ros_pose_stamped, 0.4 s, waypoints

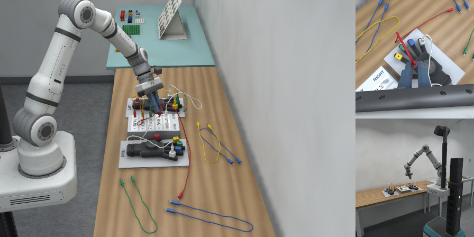R 514 210 189, 28 -46 -84, -77 -63 9, 10. Base. Camera 247 -1302 1051, 19 84 -51, 98 -22 1
pose: {position: {x: 0.5136, y: 0.2097, z: 0.1895}, orientation: {x: 0.873, y: -0.398, z: 0.233, w: 0.157}}
gripper: {position: 0.0101}
base: {forward: 0.0000, left: 0.0000, turn_left: 0.000}

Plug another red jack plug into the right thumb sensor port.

pose: {position: {x: 0.5055, y: 0.2426, z: 0.1100}, orientation: {x: 0.878, y: -0.374, z: 0.272, w: 0.125}}
gripper: {position: 0.0002}
